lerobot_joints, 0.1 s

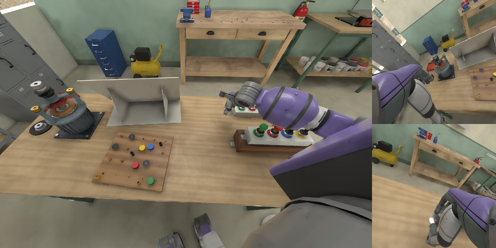R joints 28 65 -20 111 27 -69 82, 472 -400 98, 11 12 -99, 72 -69 0, 14, tips 17 25 106, 17 66 108, 7 44 67, -10 41 60. L joints 81 116 -31 128 106 -68 23, 339 382 429, 0 0 -100, -100 0 0, 96, tips 15 12 123, 21 -106 124, 4 -106 125, -12 -107 122. Torso joints 450. Base. Head -24 53. Camera 146 -30 567, 55 -25 -80, -41 -91 0
{"right_j1.pos": 28.5, "right_j2.pos": 65.3, "right_j3.pos": -19.7, "right_j4.pos": 111.4, "right_j5.pos": 27.2, "right_j6.pos": -68.6, "right_j7.pos": 82.3, "right_grip.pos": 15, "right_thumb_x.pos": 16.6, "right_thumb_y.pos": 25.4, "right_thumb_z.pos": 106.1, "right_index_x.pos": 17.4, "right_index_y.pos": 65.7, "right_index_z.pos": 107.7, "right_middle_x.pos": 6.6, "right_middle_y.pos": 43.7, "right_middle_z.pos": 67.4, "right_ring_x.pos": -9.7, "right_ring_y.pos": 41.1, "right_ring_z.pos": 59.8, "left_j1.pos": 80.6, "left_j2.pos": 116.5, "left_j3.pos": -30.7, "left_j4.pos": 127.5, "left_j5.pos": 105.6, "left_j6.pos": -68.5, "left_j7.pos": 23.2, "left_grip.pos": 100, "left_thumb_x.pos": 15.1, "left_thumb_y.pos": 12.0, "left_thumb_z.pos": 123.1, "left_index_x.pos": 21.1, "left_index_y.pos": -105.7, "left_index_z.pos": 124.2, "left_middle_x.pos": 4.0, "left_middle_y.pos": -106.2, "left_middle_z.pos": 125.3, "left_ring_x.pos": -12.5, "left_ring_y.pos": -106.9, "left_ring_z.pos": 121.5, "t1.pos": 450.2, "forward.pos": 0.0, "left.pos": 0.0, "turn_left.pos": 0.0, "pan.pos": -24.1, "tilt.pos": 53.1}

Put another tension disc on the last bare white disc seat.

{"right_j1.pos": 24.3, "right_j2.pos": 72.7, "right_j3.pos": -17.3, "right_j4.pos": 105.8, "right_j5.pos": 34.0, "right_j6.pos": -58.5, "right_j7.pos": 79.9, "right_grip.pos": 12, "right_thumb_x.pos": 16.4, "right_thumb_y.pos": 26.2, "right_thumb_z.pos": 105.4, "right_index_x.pos": 17.6, "right_index_y.pos": 63.3, "right_index_z.pos": 106.8, "right_middle_x.pos": 6.6, "right_middle_y.pos": 43.7, "right_middle_z.pos": 67.5, "right_ring_x.pos": -9.7, "right_ring_y.pos": 41.1, "right_ring_z.pos": 59.9, "left_j1.pos": 80.6, "left_j2.pos": 116.5, "left_j3.pos": -30.6, "left_j4.pos": 127.6, "left_j5.pos": 105.5, "left_j6.pos": -68.5, "left_j7.pos": 23.2, "left_grip.pos": 100, "left_thumb_x.pos": 15.1, "left_thumb_y.pos": 12.0, "left_thumb_z.pos": 123.1, "left_index_x.pos": 21.1, "left_index_y.pos": -105.7, "left_index_z.pos": 124.2, "left_middle_x.pos": 4.0, "left_middle_y.pos": -106.2, "left_middle_z.pos": 125.3, "left_ring_x.pos": -12.5, "left_ring_y.pos": -106.9, "left_ring_z.pos": 121.5, "t1.pos": 450.4, "forward.pos": 0.0, "left.pos": 0.2, "turn_left.pos": 0.0, "pan.pos": -24.2, "tilt.pos": 53.1}
